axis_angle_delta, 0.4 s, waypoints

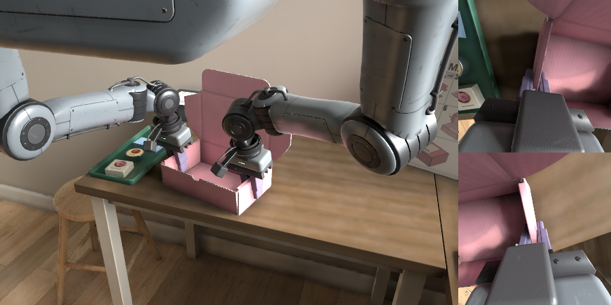R 432 -14 751, 22 -7 -97, -25 -97 2, 13. L 478 207 753, 22 -5 -98, -25 -97 -1, 13. Base. Camera -336 -243 1289, 82 31 -48, 35 -94 -1

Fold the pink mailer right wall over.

right position: -0.1 -0.1 -1.6; rotation: -0.87 0.49 0.04 0.7; gripper: 0.9
left position: -0.1 -0.1 -1.8; rotation: 0.17 0.88 0.43 0.3; gripper: 0.9
base: 0.0 0.0 0.0
